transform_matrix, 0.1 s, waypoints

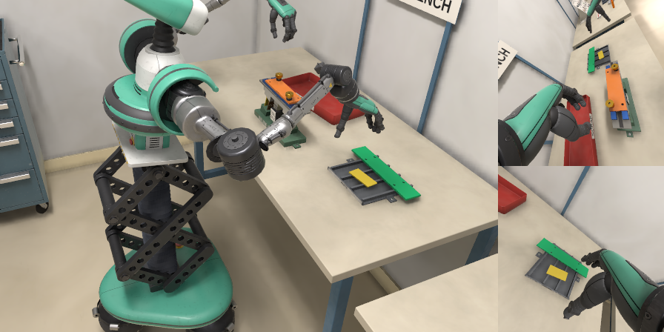R 495 -402 1069, 1 0 -100, 100 0 1, 96, tips 15 -12 123, 21 106 124, 4 106 125, -13 107 122, -28 104 102. L 516 128 1159, 0 0 -100, -44 90 0, 33, tips 15 -23 124, 24 -70 125, 6 -71 125, -10 -40 66, -21 -39 59. Base. Camera -255 -1315 1750, 34 74 -58, 92 -40 2
right matrix: -0.001 1.000 0.007 0.495 1.000 0.001 0.000 -0.402 0.000 0.007 -1.000 1.069; gripper: 0.096; thumb: 0.015 -0.012 0.123; index: 0.021 0.106 0.124; middle: 0.004 0.106 0.125; ring: -0.013 0.107 0.122; little: -0.028 0.104 0.102
left matrix: -0.898 -0.439 0.004 0.516 -0.439 0.898 0.000 0.128 -0.003 -0.002 -1.000 1.159; gripper: 0.033; thumb: 0.015 -0.023 0.124; index: 0.024 -0.070 0.125; middle: 0.006 -0.071 0.125; ring: -0.010 -0.040 0.066; little: -0.021 -0.039 0.059
base: 0.000 0.000 0.000

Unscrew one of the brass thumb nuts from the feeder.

right matrix: -0.001 1.000 0.008 0.494 1.000 0.001 0.000 -0.402 0.000 0.008 -1.000 1.070
left matrix: -0.998 -0.058 0.006 0.505 -0.058 0.998 -0.003 0.107 -0.006 -0.003 -1.000 1.143; gripper: 0.035; thumb: 0.015 -0.021 0.124; index: 0.024 -0.071 0.125; middle: 0.006 -0.072 0.125; ring: -0.010 -0.041 0.066
base: 0.000 0.000 -0.001
